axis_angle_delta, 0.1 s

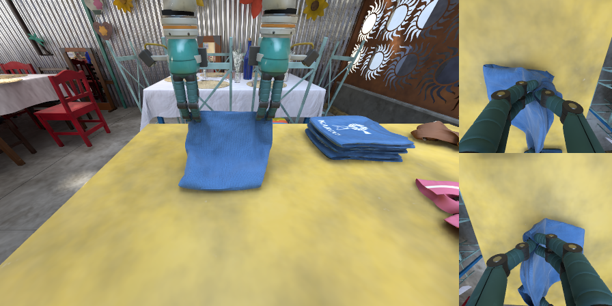R 553 -82 925, 7 2 -100, -100 0 -7, 0, tips 0 -7 146, 12 6 146, -12 5 147. L 551 86 923, 7 0 -100, 100 -1 7, 0, tips 0 6 146, 12 -4 147, -12 -7 148. Base. Head 0 35. Camera 196 0 1057, 82 0 -57, 0 -100 0

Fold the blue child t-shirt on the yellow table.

right position: -2.0 0.0 1.6; rotation: 0.04 0.99 -0.15 0.3; thumb: 0.0 2.7 -1.6; index: 0.0 -1.9 -1.0; middle: 0.0 -2.1 -1.2
left position: -2.0 0.0 1.5; rotation: -0.06 1.00 0.05 0.3; thumb: 0.0 -2.7 -1.6; index: 0.0 2.1 -1.1; middle: 0.0 2.4 -1.3
base: 0.0 0.0 0.0
